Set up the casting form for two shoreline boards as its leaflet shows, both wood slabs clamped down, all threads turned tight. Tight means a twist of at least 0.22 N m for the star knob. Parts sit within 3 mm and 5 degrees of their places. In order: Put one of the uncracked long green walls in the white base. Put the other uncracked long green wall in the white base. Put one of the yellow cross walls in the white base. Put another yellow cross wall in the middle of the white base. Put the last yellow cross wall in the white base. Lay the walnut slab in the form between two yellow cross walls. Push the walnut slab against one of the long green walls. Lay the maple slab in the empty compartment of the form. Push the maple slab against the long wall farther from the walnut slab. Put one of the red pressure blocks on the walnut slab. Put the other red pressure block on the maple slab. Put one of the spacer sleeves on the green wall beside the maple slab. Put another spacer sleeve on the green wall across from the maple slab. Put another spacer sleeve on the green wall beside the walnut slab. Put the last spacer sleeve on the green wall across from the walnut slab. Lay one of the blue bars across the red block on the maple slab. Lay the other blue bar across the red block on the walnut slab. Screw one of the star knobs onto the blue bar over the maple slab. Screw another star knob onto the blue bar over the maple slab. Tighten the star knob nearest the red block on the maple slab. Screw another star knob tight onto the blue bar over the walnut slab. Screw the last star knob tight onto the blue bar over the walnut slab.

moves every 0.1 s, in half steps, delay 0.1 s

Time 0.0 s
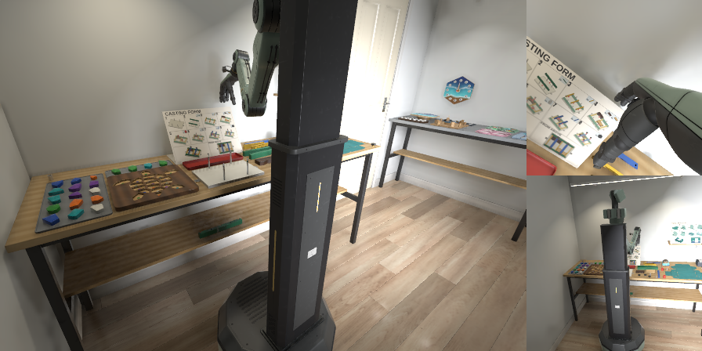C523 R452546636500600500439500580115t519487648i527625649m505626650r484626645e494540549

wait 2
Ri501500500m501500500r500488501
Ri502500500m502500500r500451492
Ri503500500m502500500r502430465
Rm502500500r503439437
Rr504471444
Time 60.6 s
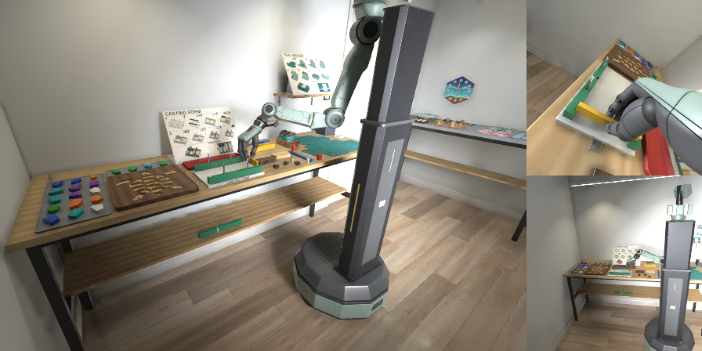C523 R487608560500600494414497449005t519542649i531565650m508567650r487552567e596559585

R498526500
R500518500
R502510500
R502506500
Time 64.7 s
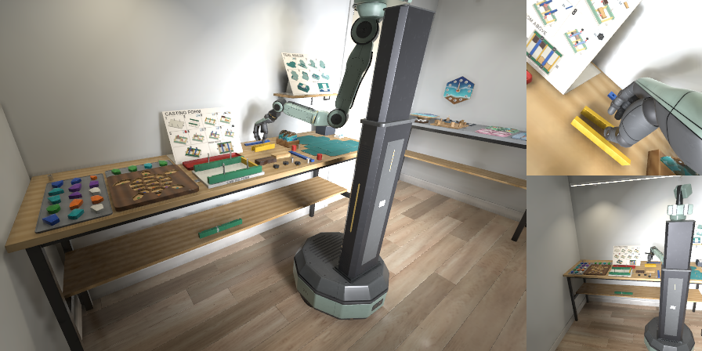C523 R502607650496600502431496572026t519534648i530579649m508579650r487548579e606561593

R502504508502502500500
hold
R500502500
hold
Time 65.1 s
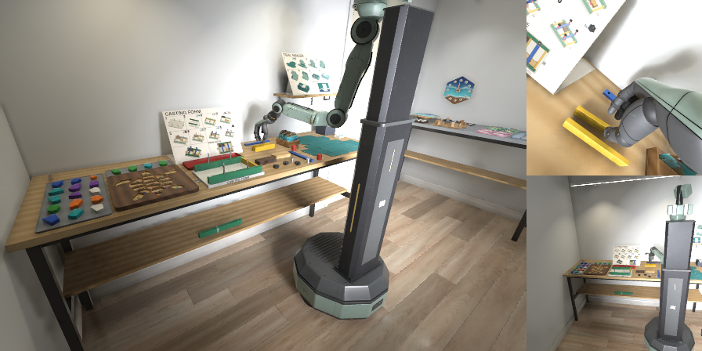C523 R502608653496600503434495575026t519533648i530579649m508579650r487548579e605560594

hold
hold
R500514500t500503500i500498500m500497500
R500528500t500504500i500497500m500495500
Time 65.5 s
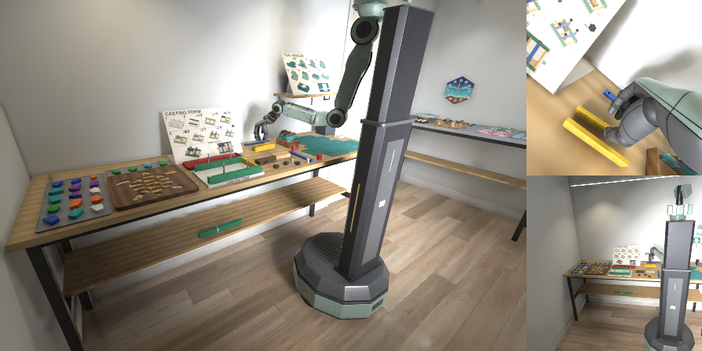C523 R502609653496600503433495575026t519534648i530579649m508579650r487548579e605560594

R502528500m500495500
R500524500t500504500i500497500m500495500
R500518500502502500500i500497500m500495500
R500514500t500503500i500497500m500495500
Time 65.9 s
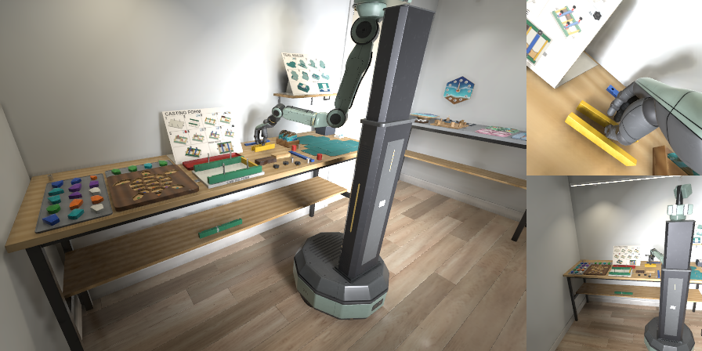C523 R502615653497600503434495575016t519538648i530575649m508572650r487548579e605561594

R500510498500500500500t500503500i500497500m500495500
R500506500t500503500i500497500m500495500
Rt500504500i500497500m500495500
Rt500499500i500496500m500500499
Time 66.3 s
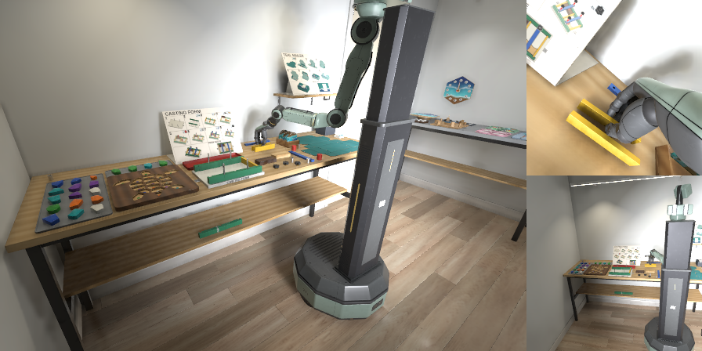C523 R502616653497600504434495575009t519541649i530571650m508567651r487548579e605560594

Rm500501499
R500498500i500496500
R500480500i500496500
R500456498i500496500
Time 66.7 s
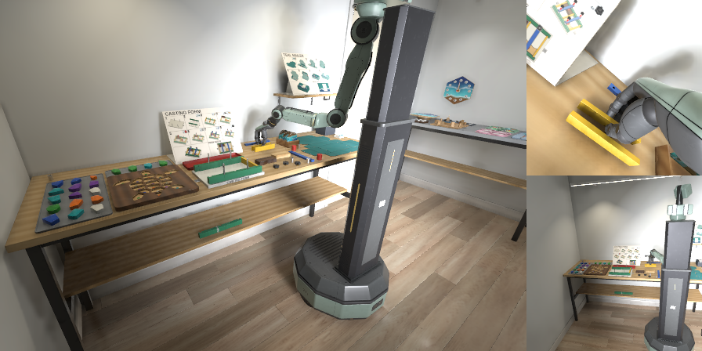C523 R502615653497600504434495575009t519539649i531567650m508568650r487548579e605561594

R498430492500496500500i500495500
R494412481500492500500t500503500i500499500m500499500
R484416458500484498500t501510498i499497499m499496499r500500498
R475432434500476498500t500503500i500498500m500497500r500500501
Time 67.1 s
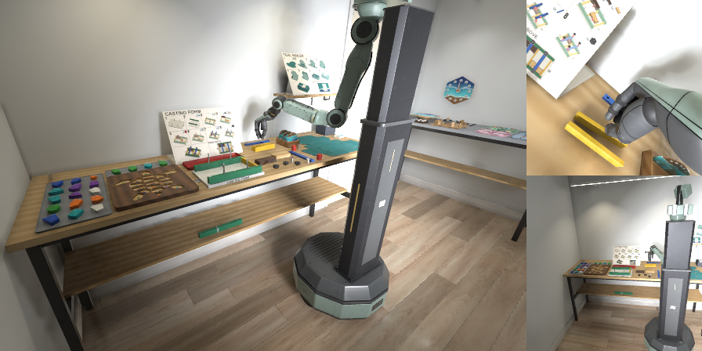C523 R501599650496600504431494572005t520541649i531564650m508567650r487548579e605560594

R469458416500470500500t500504500m500496500r500500501
R466478409498466500500t499501501m500497501
R465490407498464498500t500503500
R465494405498462500500t500504500
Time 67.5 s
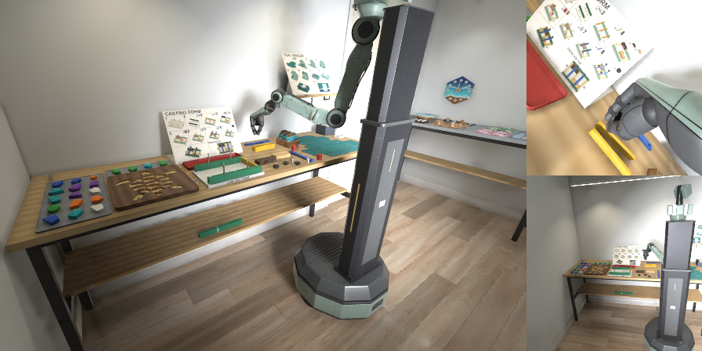C523 R494591631496600503416495554000t520546649i531562650m508563650r487548580e603560592

R465494405498462500500t500502499i500499499m500499499
R465494407498464500500t501508497i499496498m500496497r500500498
R463494405498464500500t501514495i498493497m499492496r500500496
R465496405498464500500m499493497
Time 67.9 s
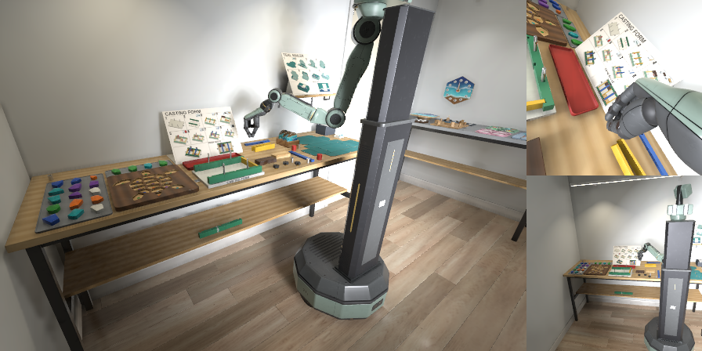C523 R487590610496600502404495528000t520549648i531561649m508561649r487548579e601560590

R465496405498464500500t500504499i499497500m500498500r500500496
R465494405498464500500t501500500i500499500m501500500r500500497
R465494407498464500500r500500497
R465494407498464500500t500502500r500501497
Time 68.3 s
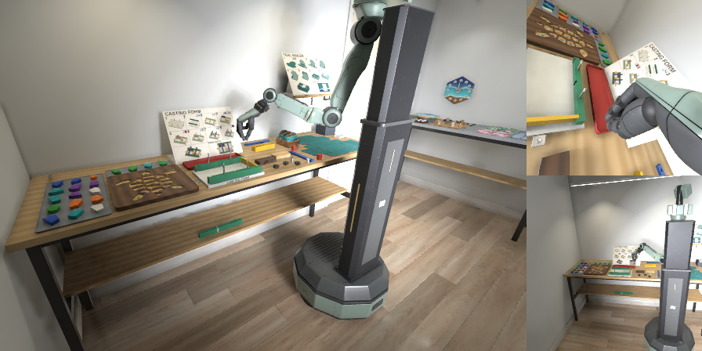C523 R479589589496600501400496501000t520549648i530561650m508561649r487548574e595559588

R465494407498466500500
R463492405498464502500r500501500
R463494405498464502500t500502499m499499500
R465496407498464500500t500502499
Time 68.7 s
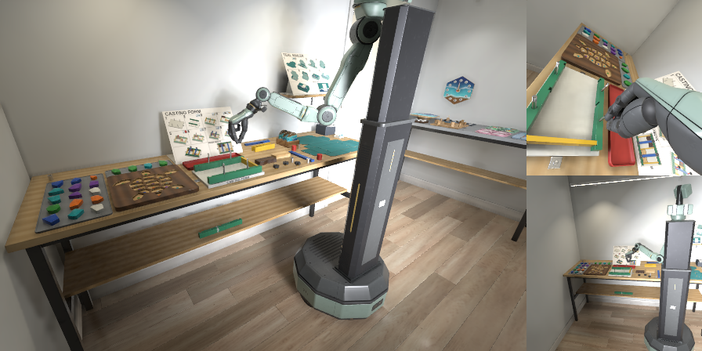C523 R472587568495600499404495474000t520549649i531561650m509561649r487549572e586556585

R467504407498464500500
R466516409498466500500
R471544424500472500500
R479568445498480500500
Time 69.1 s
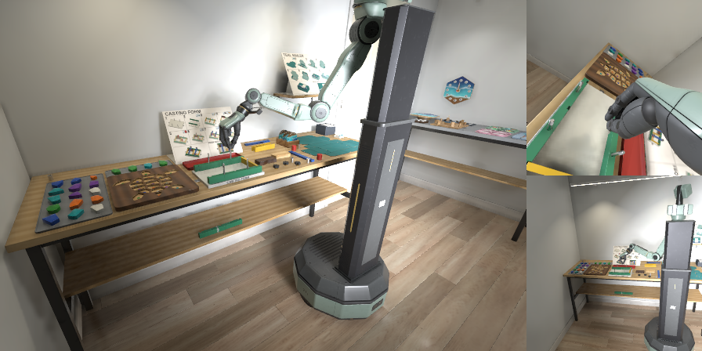C523 R464590548496600498414496450000t520549648i531561650m508561650r487550573e575551580

R490566469498488500500
R496546491
R500526498
R502512500498500502500
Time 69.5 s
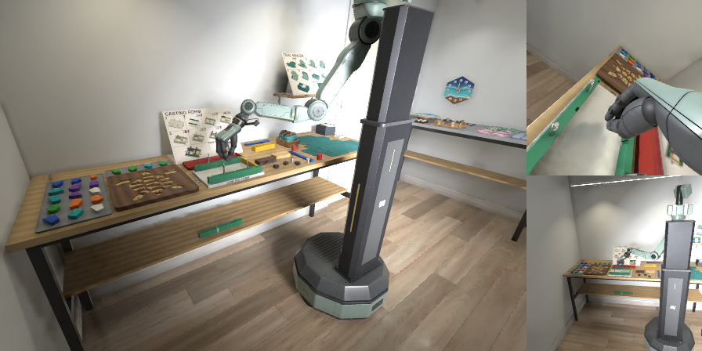C523 R462602542497600498418496443000t520549648i531561650m508561650r487550573e571548578

hold
hold
hold
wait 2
R501482504500502500500t500501500i500501500m500501500r500500501
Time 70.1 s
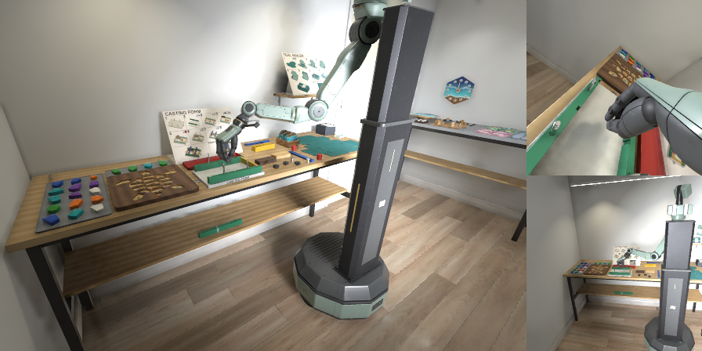C523 R462603542496600497418495443000t520549648i531561650m508561650r487550573e572549578

R504460511500504500500t500494500i501509501m501509500r500499503
R513450536500514500500t500486501i501516502m500512501r500499506
R524450562500524500500t500484501i500515501m500517501r500499506
R532470581500530498500t500488500i499512499m500513500
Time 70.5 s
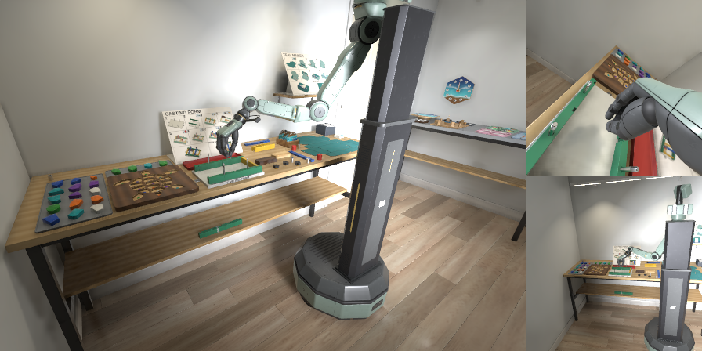C523 R463596546495600497415495448005t520544648i531569651m508568650r487549576e574550579

R534490589500532498500
R534502591502534500500
R532506592502536500500
R532506592502536498500
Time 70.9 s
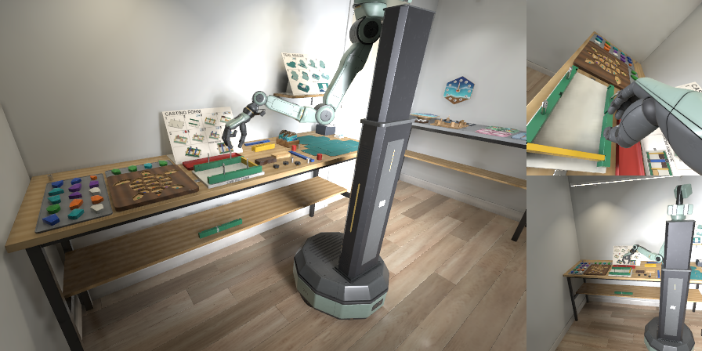C523 R470592565495600498405495470029t520532648i530580650m508581650r487548580e585555584

R534506591502534498500
R535506593502534500500
R535508593500534500500
R534506591500536500500
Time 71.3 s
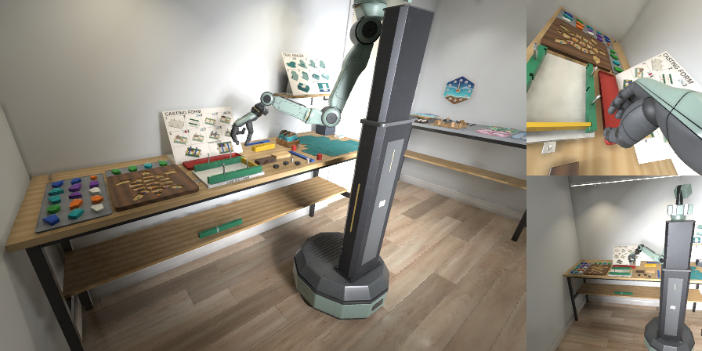C523 R478593586495600500400495496030t520532648i530581650m508581650r487548580e594558587

R532506592502536500500
R532506592502534498500
R535506593502534498500
R534508591502536500500
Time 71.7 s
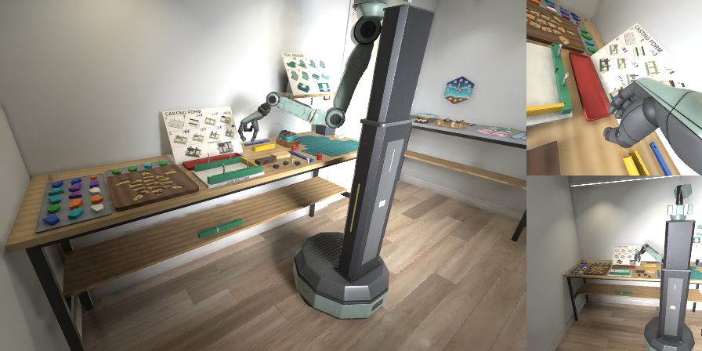C523 R485594606495600500403495523030t520532648i530581650m508581650r487548580e600560589

R534506591502536500500
R534506591502534498500
R532508592502534498500
R532510592502534500500
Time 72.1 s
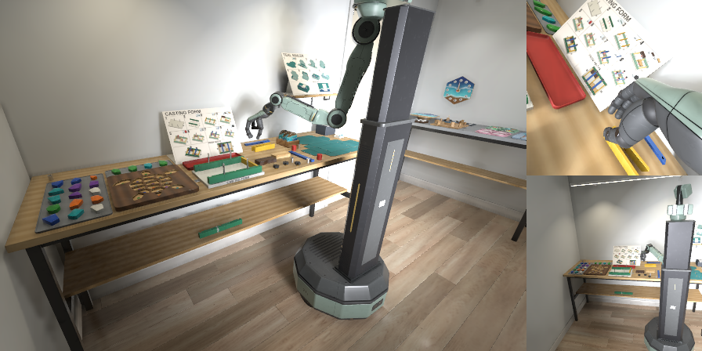C523 R493595627496600501412496548030t520532648i530581650m508581650r487548580e604560591

R532514592502534500500
R531530586502532500500
R526546572502528500500
R517548546502518500500
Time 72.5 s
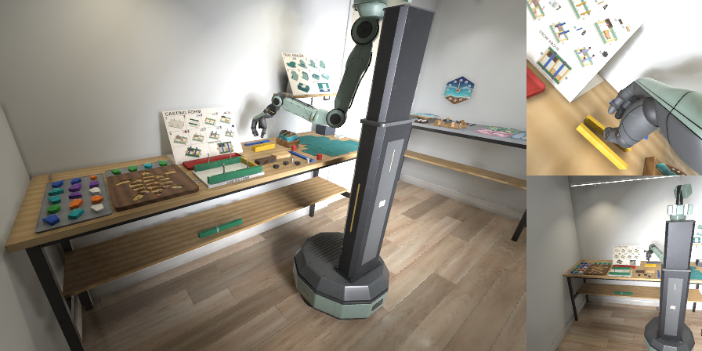C523 R500599647496600502428496569030t520532648i530581650m508581650r487548580e604560593

R506540519502508500500
R501526504
R500512500
hold
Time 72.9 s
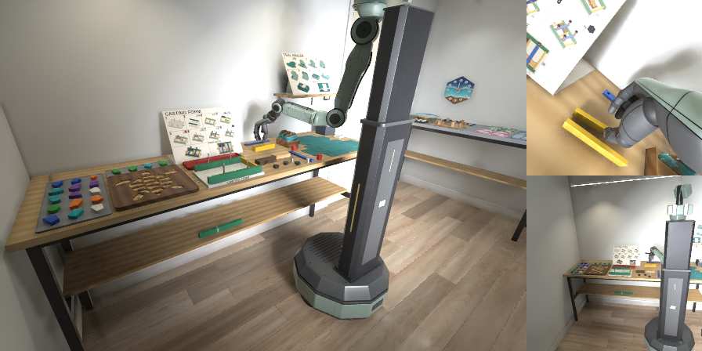C523 R502608653497600503434496575030t520532648i530581650m508581650r487548580e604560594

hold
hold
R502518500t500503500i500498500m500497500
R502536498500498500500t500505500i500496500m500495500
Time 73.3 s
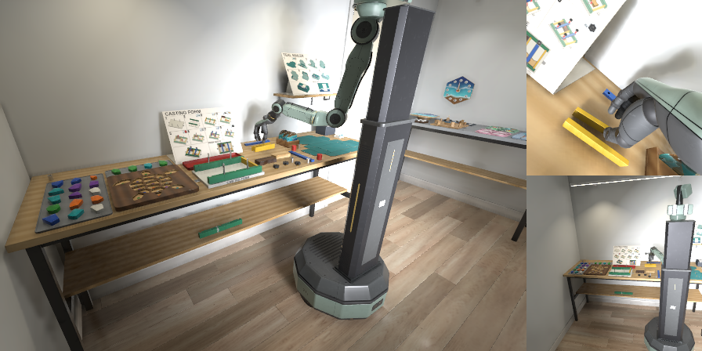C523 R502610653497600504434495575029t520532648i530580650m508580650r487548580e605560594

R502536498
R502526500t500504500i500496500m500495500
R502518500t500503500i500496500m500495500
R502512498t500503500i500496500m500495500
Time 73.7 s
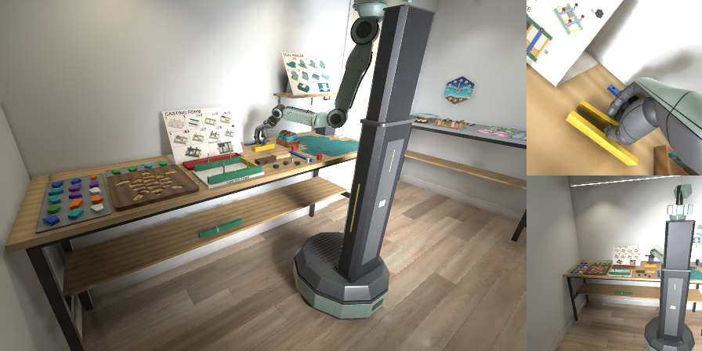C523 R503616653497600503433495574018t520538648i531575650m508574650r487548580e605561593

R502504498t500503500i500496500m500495500
Rt500503500i500496500m500495500
Rt499503500i500496500m500495500
Rt499503500i500496500m500495500
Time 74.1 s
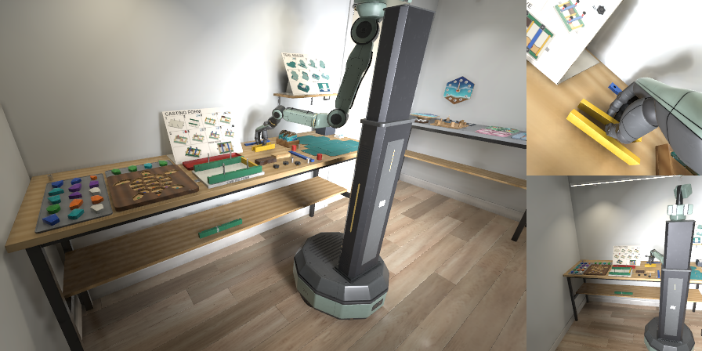C523 R503617652497600503433495574010t520541648i531571650m508569650r487548580e606561593

Rt500499500i500495500m500500499
Ri500495500m500501499
Rt500499500i500495500
R500498500t500508498i500499499m500496499r500500499
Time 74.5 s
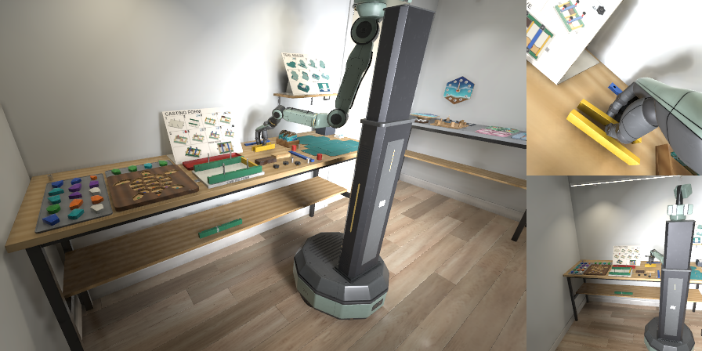C523 R503617652497600503433495574009t520539649i531566650m508568649r487548580e606561593

R500480500t501515496i499497498m499492498r500500497
R500458498500498500500t502520494i498494497m499490497r500500496
R497432493500496500500
R496420489500496500500i498491497r500500497
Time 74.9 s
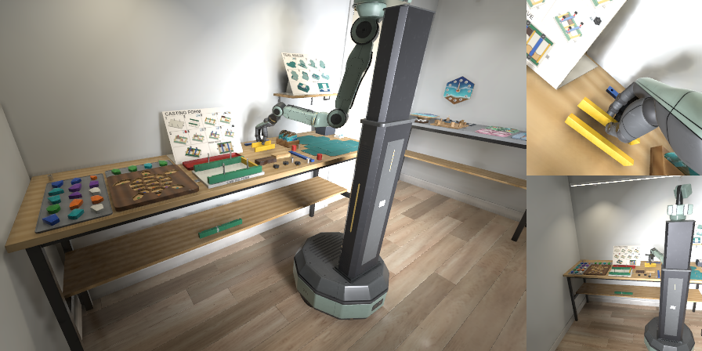C523 R503608652496600504432495573005t520543648i530567650m508566650r487548576e606561593

R496446491r500500497
R499480496500498498500r500500497
R500496500i499492497m500491496r500500497
Rr500501497
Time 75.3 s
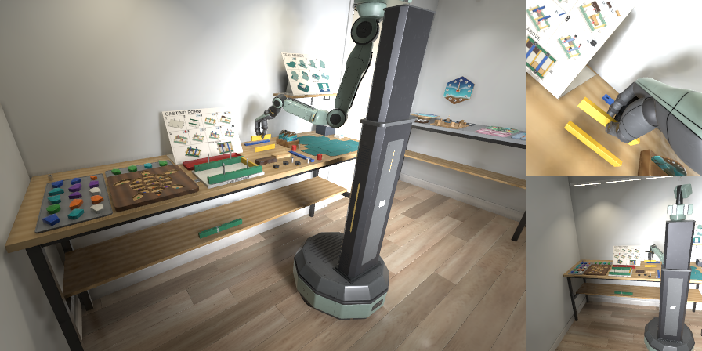C523 R502600650497600504431495572005t520543648i530567650m508566650r487548573e605560593

R500500500
Rr500501497
hold
hold
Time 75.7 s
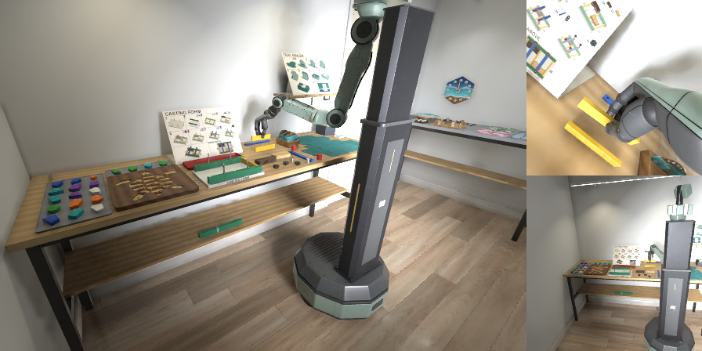C523 R502600650497600504431495572005t520543648i531567650m509566650r487550569e604560594

R495488487500496500500t501517494r500502499
R488476470500488500500
R479476445500478500500
R472480422502470500500
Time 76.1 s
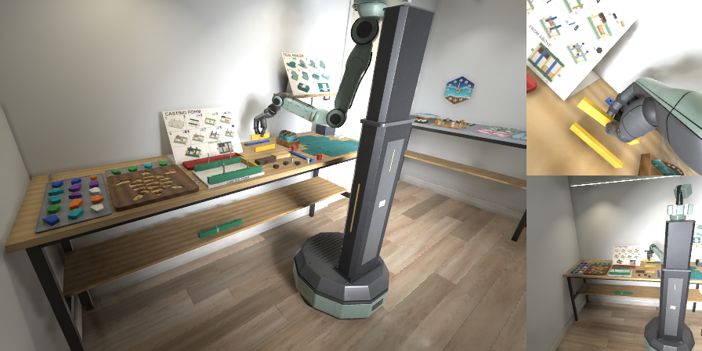C523 R499597644497600503425495565005t520543648i531567650m509566650r487552568e604560593

R469486412502468502500
R467490413500466502500
R466490411500464500500
R466490411500466500500
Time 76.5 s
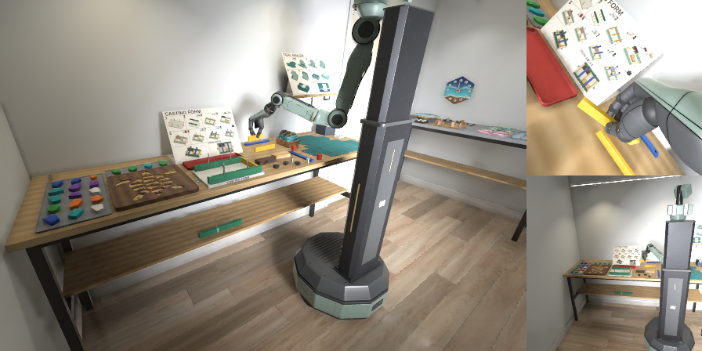C523 R492594624496600504410494543005t520543648i531567650m509566650r487552568e604561590

R466490411500466502500
R466490411498466502500
R469490412498466500500
R469490412500466502500m498490495r499500499
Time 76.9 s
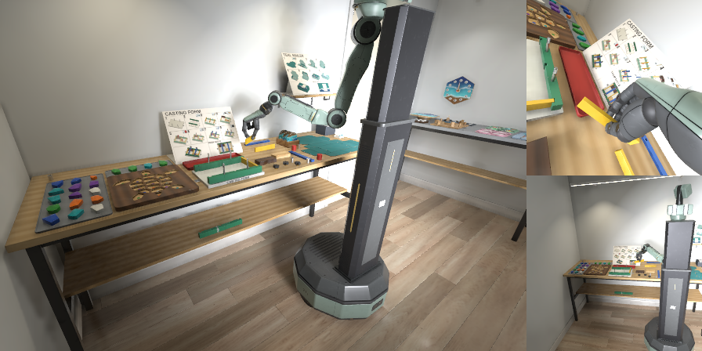C523 R486592606494600504403493522005t520543648i531567650m509566650r487552568e602560589

R467492413500466502500
R466492411500466500500
R467490413498466502500
R467490413498466502500
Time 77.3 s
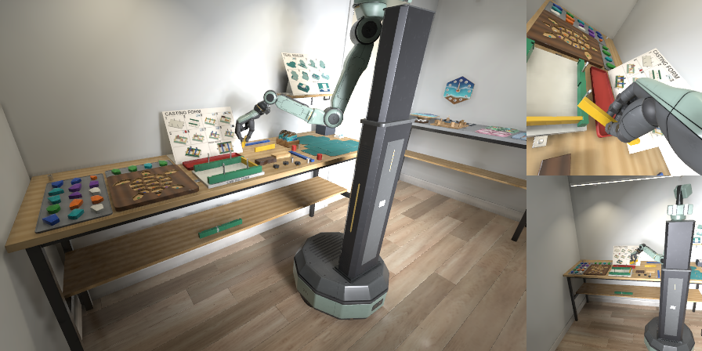C523 R478590586493600503400493496005t520542648i531567650m508566650r486552567e596559587

R467490413500466502500
R469490412500464502500
R469490412498466502500
R467492413498466502500
